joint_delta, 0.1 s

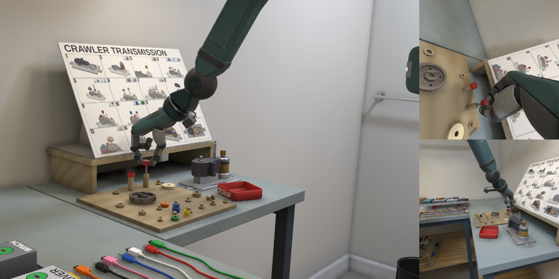R joints -1 68 84 -15 -22, 722 18 79, 15 -22 -96, 95 32 7, 5, tips 15 32 124, 16 59 125, 7 44 69. Torso joints 852. Base. Camera 125 1036 336, 39 -91 -17, -92 -40 5

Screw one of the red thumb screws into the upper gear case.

R499475516509500495t501511497i502489496m500500498 B500500500
